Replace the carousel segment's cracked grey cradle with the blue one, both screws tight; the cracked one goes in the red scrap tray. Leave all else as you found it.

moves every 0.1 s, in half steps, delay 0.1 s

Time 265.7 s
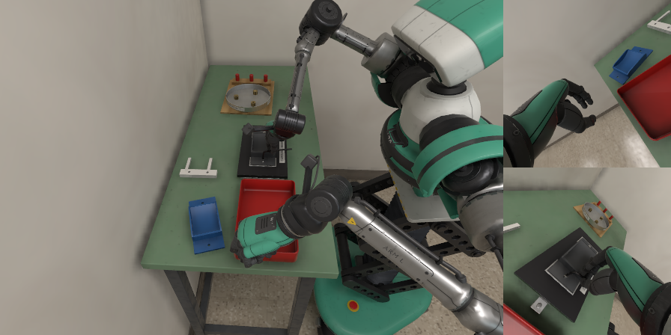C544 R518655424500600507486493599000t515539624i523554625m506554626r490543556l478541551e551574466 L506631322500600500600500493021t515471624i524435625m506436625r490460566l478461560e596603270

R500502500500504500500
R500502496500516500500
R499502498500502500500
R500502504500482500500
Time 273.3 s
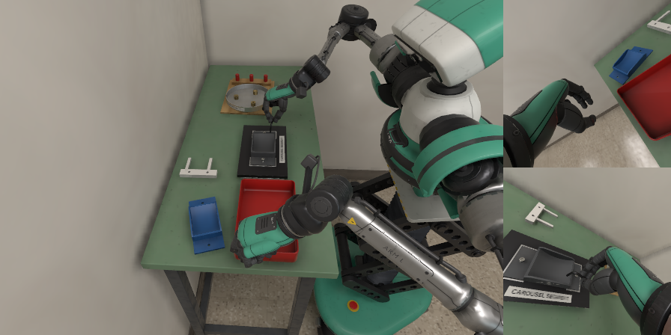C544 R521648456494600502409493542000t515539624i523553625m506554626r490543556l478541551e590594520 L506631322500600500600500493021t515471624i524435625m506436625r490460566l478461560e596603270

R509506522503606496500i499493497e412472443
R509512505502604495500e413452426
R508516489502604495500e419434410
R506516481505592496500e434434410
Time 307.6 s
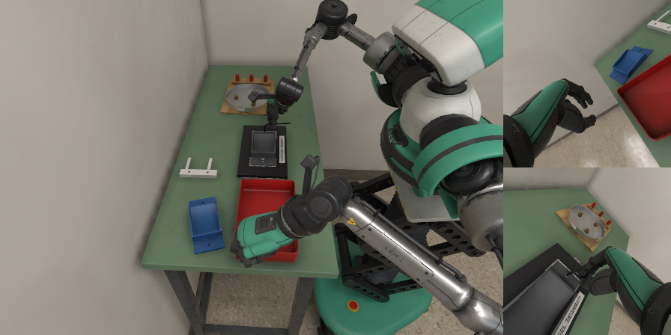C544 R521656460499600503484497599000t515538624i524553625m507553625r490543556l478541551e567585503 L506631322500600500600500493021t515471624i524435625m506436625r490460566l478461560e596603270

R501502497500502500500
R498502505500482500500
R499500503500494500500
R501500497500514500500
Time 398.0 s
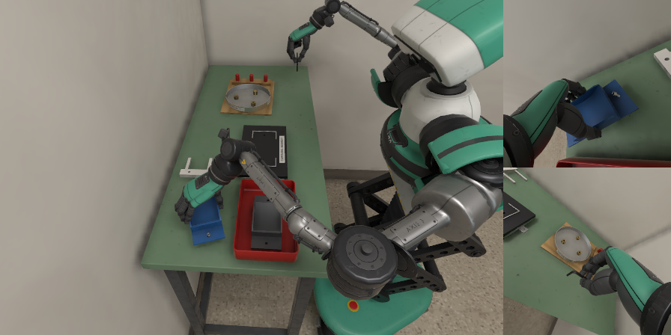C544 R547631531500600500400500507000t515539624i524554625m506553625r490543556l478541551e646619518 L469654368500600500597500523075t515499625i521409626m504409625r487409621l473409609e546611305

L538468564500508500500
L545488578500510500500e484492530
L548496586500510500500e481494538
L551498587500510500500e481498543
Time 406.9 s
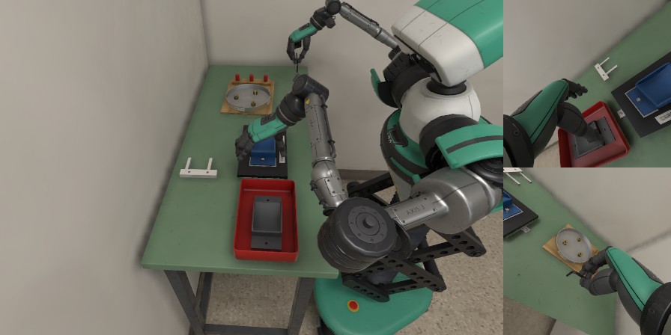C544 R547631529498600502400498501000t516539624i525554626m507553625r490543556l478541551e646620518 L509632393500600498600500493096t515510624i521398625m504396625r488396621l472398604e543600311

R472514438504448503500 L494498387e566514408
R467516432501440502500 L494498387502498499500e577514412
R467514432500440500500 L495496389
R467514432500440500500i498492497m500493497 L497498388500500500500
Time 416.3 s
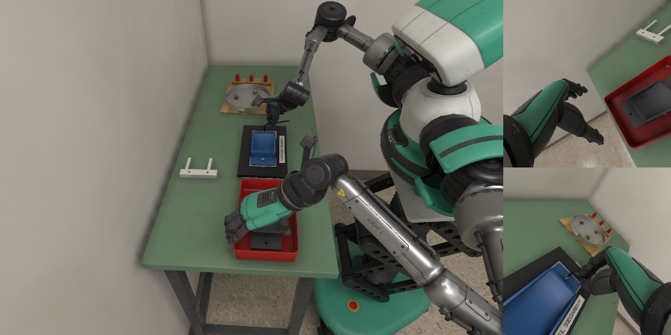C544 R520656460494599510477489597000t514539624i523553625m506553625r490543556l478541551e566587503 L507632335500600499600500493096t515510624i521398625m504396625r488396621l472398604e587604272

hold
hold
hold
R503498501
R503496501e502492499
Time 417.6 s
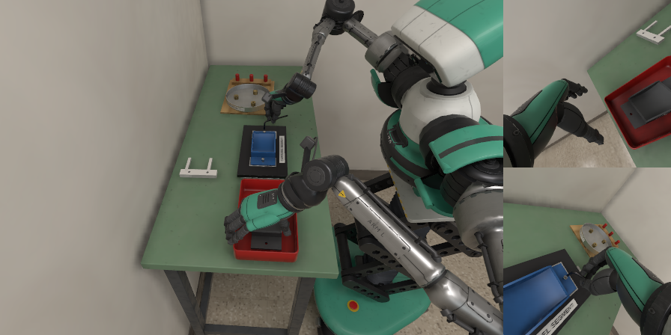C544 R520653463493599507448490585000t515539624i523554625m506553625r490543556l478541551e576584510 L507632335500600500600500493096t515510624i521398625m504396625r488396621l472398604e588604272

R480494519501388502500
R477494513499396503500
R478494509499404503500
R478494504499410503500
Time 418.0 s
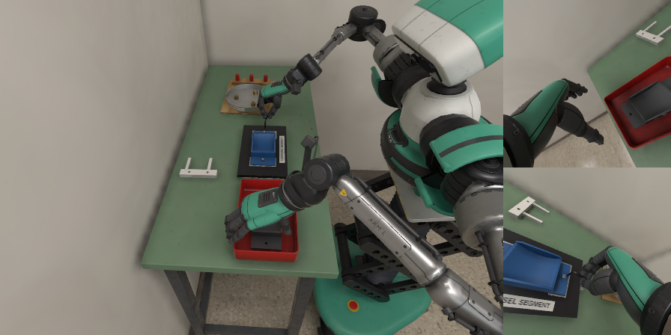C544 R516652466491600500403491520000t515539624i523554625m506553625r490543556l478541551e602597524 L507631335500600500600500493096t515510624i521398625m504396625r488396621l472398604e588604272

R480496501499418503500
R481498498499422503500
R480498496498422501500
R480496492498422501500
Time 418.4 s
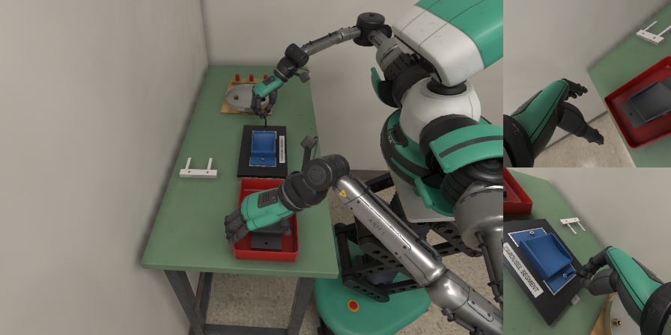C544 R512652466492600495409491459000t515539624i523554625m506553625r490543556l478541551e608601525 L507631335500600500600500493096t515510624i521398625m504396625r488396621l472398604e588604272

R483498488498420501500e444494489 Le501500502
R486498485498412501500e427506482 Le501500502
R490500478497398499500
R491498473498388501500
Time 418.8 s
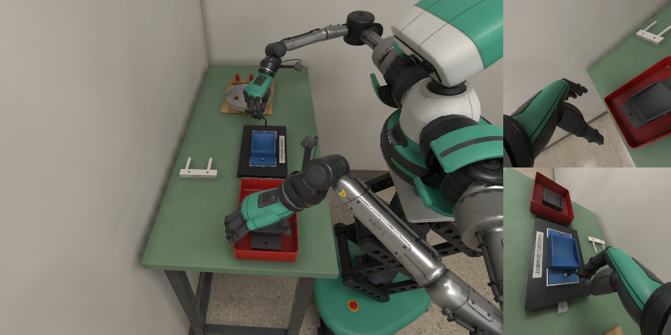C544 R508651464497600491449491414000t515539624i523554625m506553625r490543556l478541551e596600523 L507631335500600500600500493096t515510624i521398625m504396625r488396621l472398604e588604272

R496498469498384501500
R505500469500382500500e386496426
R513500472502382499500e395494417
R517500476503384501500e413490418
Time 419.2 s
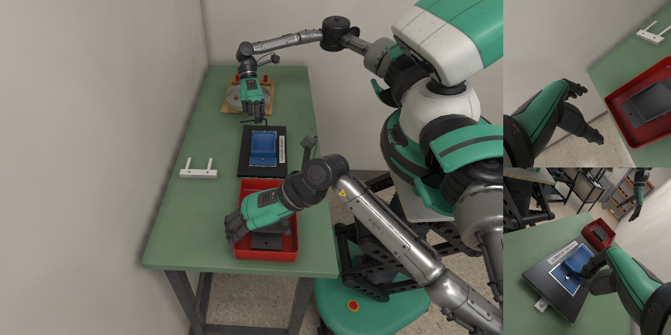C544 R508651458505599490531489405000t515539624i523554625m506553625r490543556l478541551e572600511 L507631335500600500600500493096t515510624i521398625m504396625r488396621l472398604e588604272

R524502480503384501500e429488421
R524500486504396498500e448488434
R518498491504422498500e469490455
R512498497504454500500
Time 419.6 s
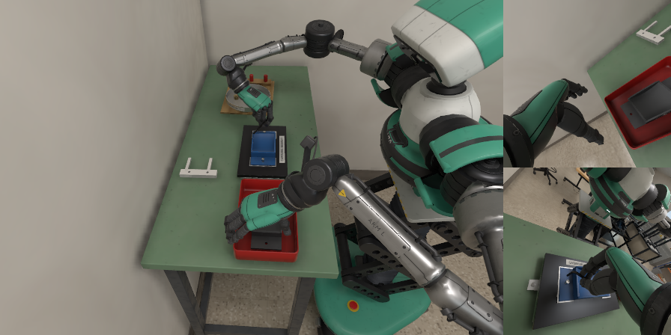C544 R512651454511599497590489459000t515539624i523554625m506553625r490543556l478541551e557598496 L507631335500600500600500493096t515510624i521398625m504396625r488396621l472398604e588604272

R505498502503480501500
hold
hold
R500500500502500499500
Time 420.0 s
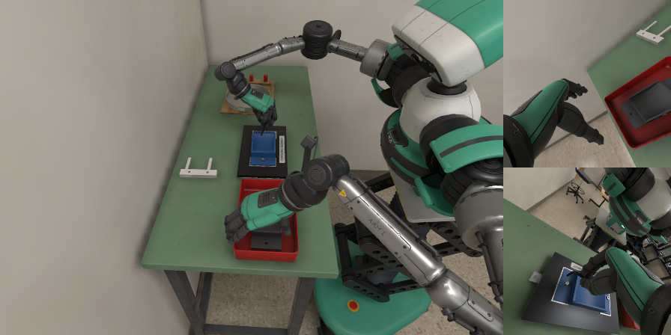C544 R514651454511599500597489479000t515539624i523554625m506553625r490543556l478541551e556597493 L507631335500600500600500493096t515510624i521398625m504396625r488396621l472398604e588603272

hold
hold
hold
R495510494498498505500
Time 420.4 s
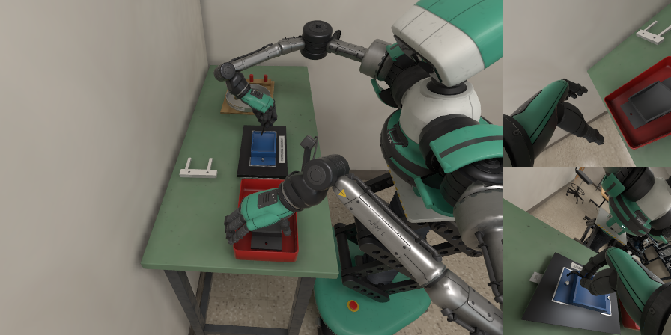C544 R514651454511599500597489479000t515539624i523554625m506553625r490543556l478541551e555597493 L507631335500600500600500493096t515510624i521398625m504396625r488396621l472398604e588603272

R489518486497496508500
R491516486496496506500t501515494i499493497m500492496
R496508491
R499504498499500503500
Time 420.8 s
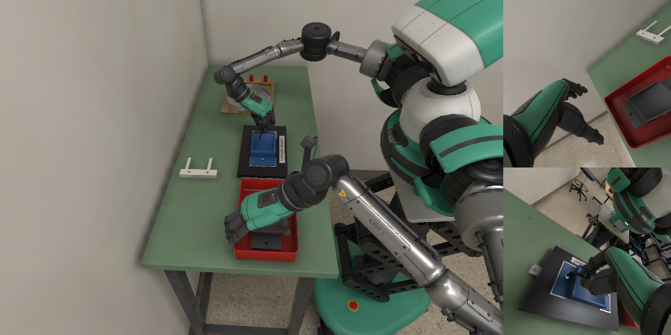C544 R512654452507600499598493481000t515539624i523554625m507553625r490543556l478541551e555598492 L507631335500600500600500493096t515510624i521398625m504396625r488396621l472398604e588603272

R500500500
hold
hold
hold
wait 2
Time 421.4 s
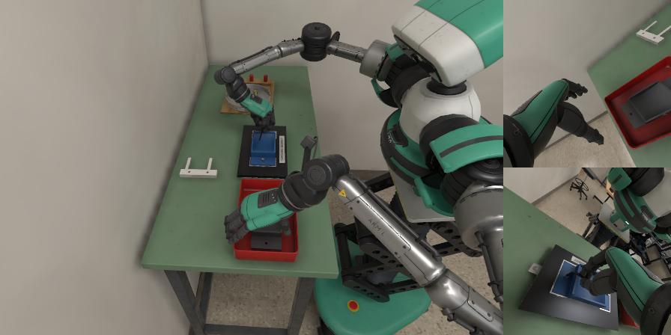C544 R512655451506600499598493481000t515538624i524553625m507553625r490543556l478541551e555598492 L507631335500600500600500493096t515510624i521398625m504396625r488396621l472398604e588603272

R501502497
R501504497
hold
R502502499
R504502498500494500500
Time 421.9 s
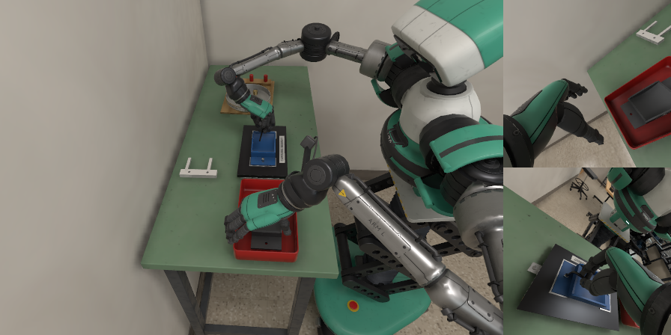C544 R512655451506600499598493481000t515538624i524553625m507553625r490543556l478541551e555599492 L507631335500600500600500493096t515510624i521398625m504396625r488396621l472398604e588603272

R502500499500490500500
R500500500500500500500
R498500501500508500500
R503502501500496500500
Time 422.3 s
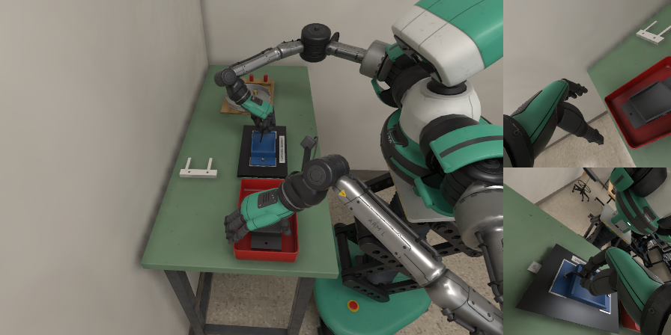C544 R512656451507600499598493483000t515538624i524553625m507553625r490543556l478541551e554599491 L507631335500600500600500493096t515510624i521398625m504396625r488396621l472398604e588603272

R504500500500484500500
R500500500500498500500
R496500500500518500500e502496504
R500500500500506500500
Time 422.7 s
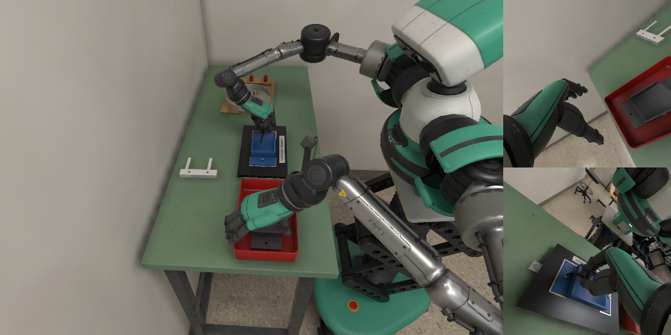C544 R512656451507600499599493484000t515538624i524553625m507553625r490543556l478541551e554599491 L507631335500600500600500493096t515510624i521398625m504396625r488396621l472398604e588603272

R504500500500486500500
R503500501500492500500
R496498502500512500500t502515495i499494498m498491496
R495498503500524500500
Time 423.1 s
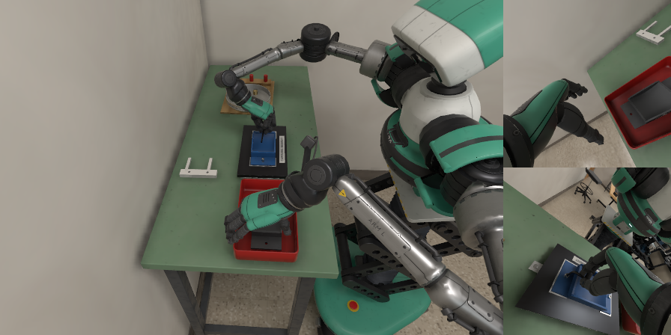C544 R512656451507600499599493485000t515538624i524554625m507553625r490543556l478541551e554599491 L507631335500600500600500493096t515510624i521398625m504396625r488396621l472398604e588603272

R495500503499526498500
R496500502499516498500
hold
hold
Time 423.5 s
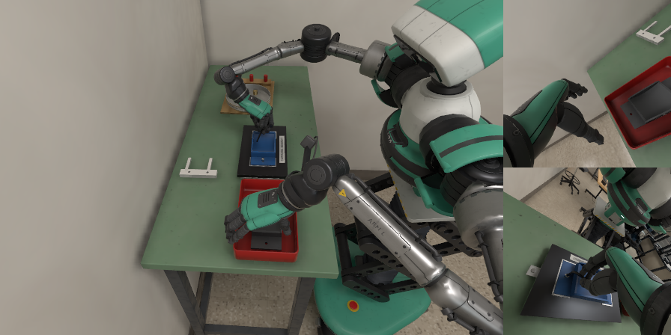C544 R511656451507600498595492471000t515538624i524554625m506553626r490543556l478541551e555600493 L507631335500600500600500493096t515510624i521398625m504396625r488396621l472398604e588603272

hold
hold
R496498502501520502500
R491498504500542500500e518498523
R487498511500566500500e526498536
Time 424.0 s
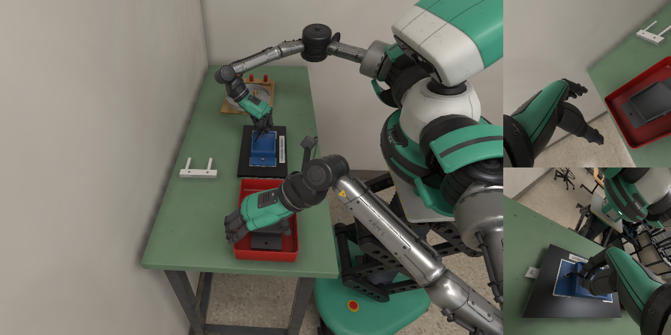C544 R510656451506600498592493462000t515538624i524554625m506553626r490543556l478541551e556600494 L507631335500600500600500493096t515510624i521398625m504396625r488396621l472398604e588603272

R485498514500582500500e541502551
R486500518499590498500e551502560
R488500521499594498500e563502565
R492498524499594498500e574498566
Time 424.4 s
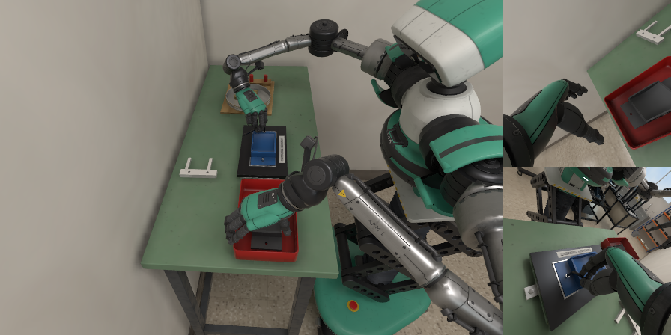C544 R507656454505600495554493416000t515538624i524554625m506553626r490543556l478541551e563600503 L507631335500600500600500493096t515510624i521398625m504396625r488396621l472398604e588604272

R496498524499594498500e582496563
R501498524499594498500
R505500524500592500500
R510500524500592500500 L500500500
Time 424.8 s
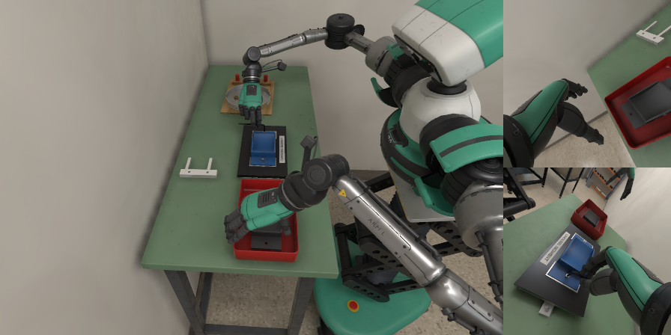C544 R506656460502600494487494401000t515538624i524554625m506553626r490543556l478541551e580599516 L507631335500600500600500493096t515510624i521398625m504396625r488396621l472398604e588603272

R512500521497592499500
R515500517498588501500
R518500514500584500500
R520500510500582500500
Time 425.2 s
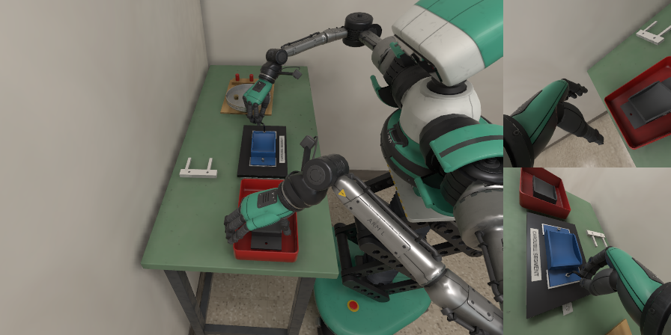C544 R508656464497600494428494431000t515538624i524554625m506553626r490543556l478541551e598601524 L507631335500600500600500493096t515510624i521398625m504396625r488396621l472398604e588603272

R521500507500580500500
R522500505500582500500
R521500501500586500500
R521500498500588500500e466484494
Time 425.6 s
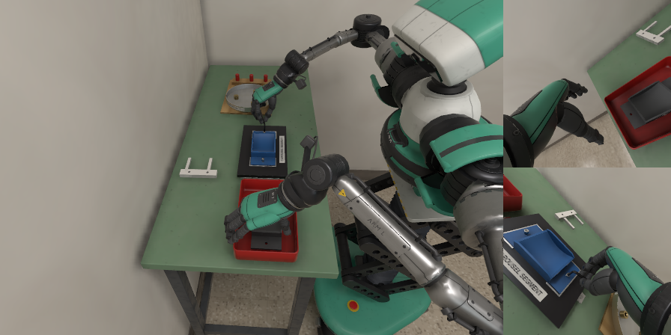C544 R513656466495600496401494485000t515538624i524554625m506553626r490543556l478541551e606603525 L507631335500600500600500493096t515510624i521398625m504396625r488396621l472398604e588603272

R522500494502592499500e438472486
R521498492502594499500e412464474
R520500486502594499500
R518500482502592499500
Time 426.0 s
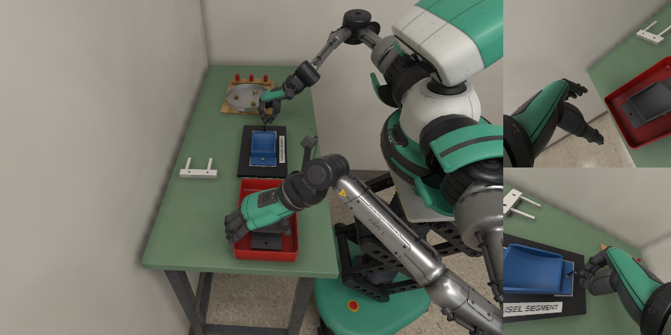C544 R517656465493600500414494550000t515538624i524554625m506553626r490543556l478541551e595598523 L507631335500600500600500493096t515510624i521398625m504396625r488396621l472398604e588604272

R515500481502592499500
R513500480503586496500e403474434
R506500481503568496500e425470436
R502498486502546499500e452470452
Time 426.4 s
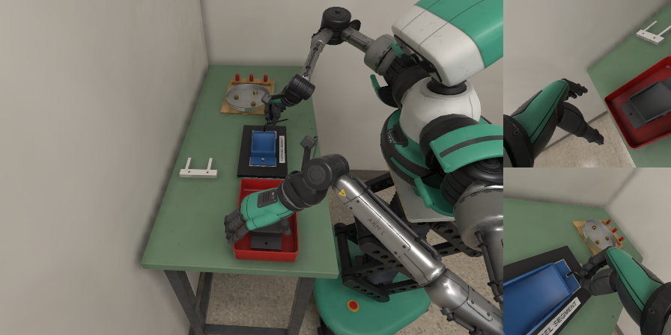C544 R520656461495600504461494592000t515538624i524554625m506553626r490543556l478541551e574593511 L507631335500600500600500493096t515510624i521398625m504396625r488396621l472398604e588603272

R502500495502524499500e476486474
hold
hold
hold
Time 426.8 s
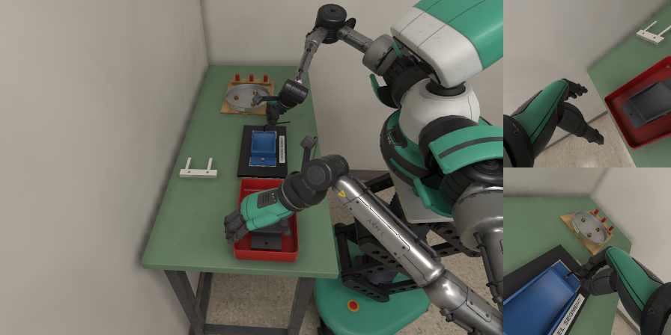C544 R520656460496600506476493597000t515538624i524554625m506553626r490543556l478541551e567589505 L507631335500600500600500493096t515510624i521398625m504396625r488396621l472398604e588604272

R500498500
R501498502
R501494502e503490501
R501492502e503486496
R502490499e504482498
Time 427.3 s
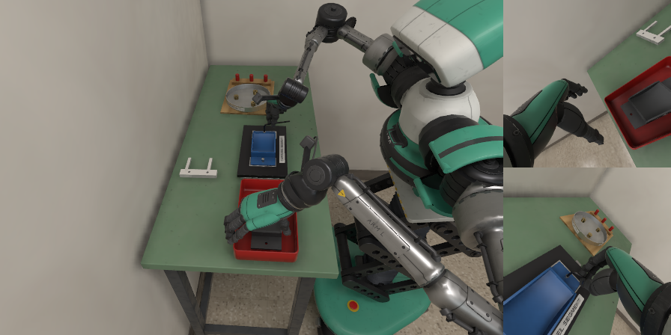C544 R520655461496600506476493597000t515538624i524554625m506553626r490543556l478541551e568588505 L506631335500600500600500493096t515510624i521398625m504396625r488396621l472398604e588604272

R502490499500496500500t500516494i498493497m500493496e507480501
R498488505500478500500
R495490513500454500500
R493492521500424500500
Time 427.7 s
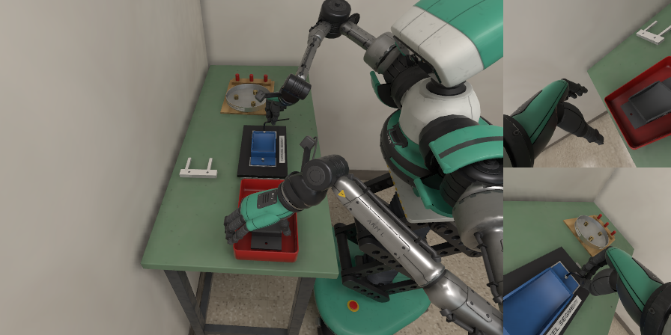C544 R520653461495600506465493593000t515538624i524554625m507553626r490543556l478541551e570585506 L506631335500600500600500493096t515510624i521398625m504396625r488396621l472398604e588604272

R488494526500398500500
R485494523501388502500
R482494518501390502500
R478492510499396503500
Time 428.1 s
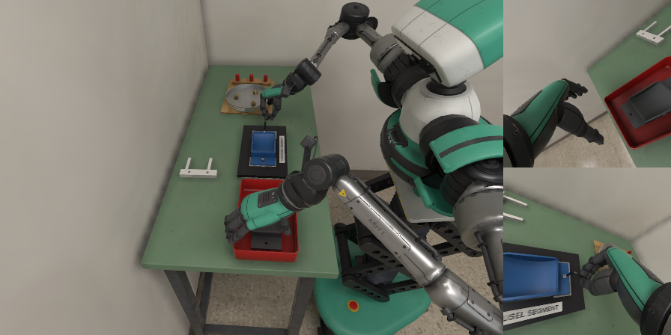C544 R517652466494600501411494545000t515538624i524554625m507553626r490543556l478541551e591592520 L507631335500600500600500493096t515510624i521398625m504396625r488396621l472398604e588604272

R477494507499404503500t501515495m499491496
R478496504499410503500
R480496501499414503500
R480498496496416502500e491492500
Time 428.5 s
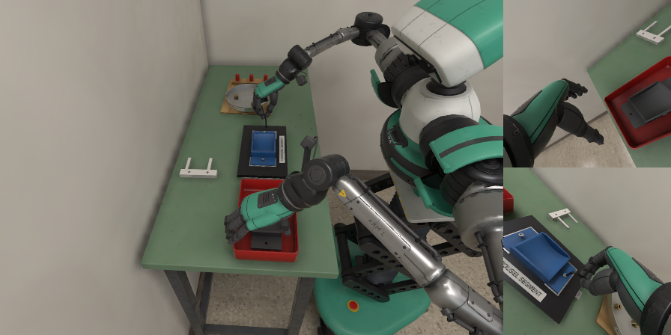C544 R513652467495600497403495477000t515538624i524553625m507553626r490543556l478541551e606601525 L507631335500600500600500493096t515510624i521398625m504396625r488396621l472398604e588604272

R481498494496416502500e469484495
R481496489498416501500e455484489
R484500485498414501500e437498484 Le499506503
R486498480498404501500e416502474
